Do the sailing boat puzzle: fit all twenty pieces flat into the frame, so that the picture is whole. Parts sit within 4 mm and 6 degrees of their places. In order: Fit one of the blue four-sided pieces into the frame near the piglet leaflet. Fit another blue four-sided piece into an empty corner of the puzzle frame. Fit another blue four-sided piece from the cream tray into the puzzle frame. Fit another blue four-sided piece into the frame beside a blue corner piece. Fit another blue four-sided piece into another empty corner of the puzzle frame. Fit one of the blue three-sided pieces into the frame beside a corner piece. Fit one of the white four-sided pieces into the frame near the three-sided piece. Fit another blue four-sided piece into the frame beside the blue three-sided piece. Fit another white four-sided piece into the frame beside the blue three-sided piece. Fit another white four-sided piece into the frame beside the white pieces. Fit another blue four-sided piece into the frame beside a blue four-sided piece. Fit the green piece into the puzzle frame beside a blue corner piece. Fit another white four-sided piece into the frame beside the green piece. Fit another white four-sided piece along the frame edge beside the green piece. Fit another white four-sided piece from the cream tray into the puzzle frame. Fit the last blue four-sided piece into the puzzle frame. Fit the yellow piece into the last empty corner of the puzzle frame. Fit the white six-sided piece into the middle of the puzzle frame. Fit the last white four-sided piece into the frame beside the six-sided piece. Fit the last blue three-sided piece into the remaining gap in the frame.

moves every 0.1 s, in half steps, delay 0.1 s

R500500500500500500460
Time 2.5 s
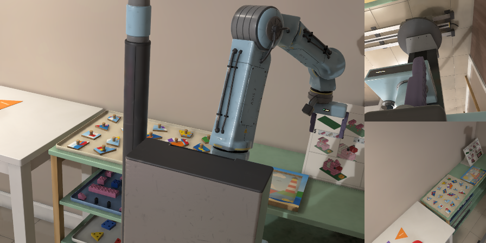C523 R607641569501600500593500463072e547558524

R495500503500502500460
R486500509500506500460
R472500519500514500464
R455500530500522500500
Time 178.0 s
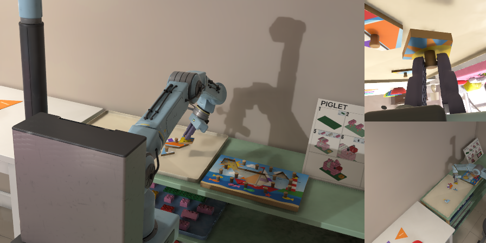C523 R521700668456587476547500412013e511628611

R564502435498428498500
R571500441500428498500
R575500450500428500500
R580502457500428500500
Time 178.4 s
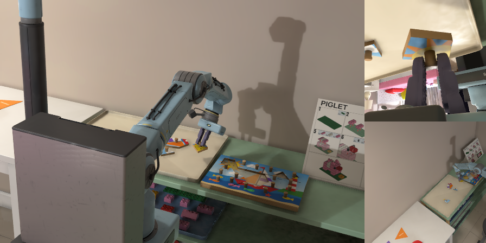C523 R533700657473587459583500444013e515627609

R583502464500428498500
R581500471500432498500
R571504482500440498500
R557510491500454498500
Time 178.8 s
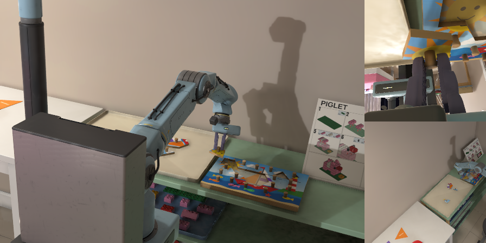C523 R550701649496587451600500492013e517626608

R540512496500468498500
R525512499500480498500
R510508500
R502502500500498500500
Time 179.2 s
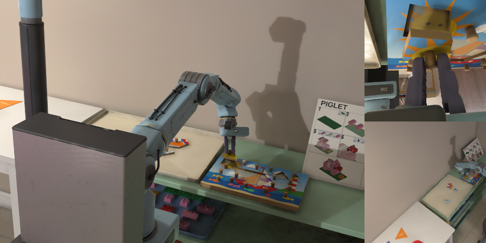C523 R558703649508587451599499514013e518627608

R500500500
hold
R500502500
R500510498
R500520498
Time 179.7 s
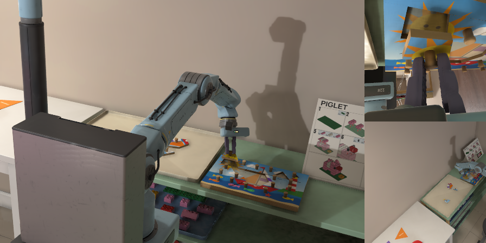C523 R558703649508587451599499514013e518627608

R500522500
R502518500
R500512500
R500508500
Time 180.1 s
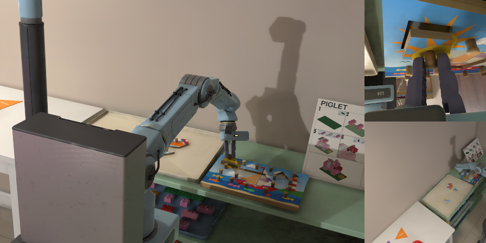C523 R558708648508587451599499514013e519630608

R500506500
R500506500
R502508502
R501510504
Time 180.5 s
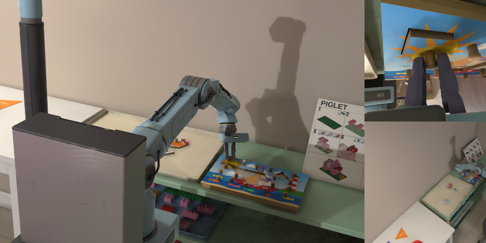C523 R558709648508587451599499514013e519631608

R502508502
R500504500
hold
hold
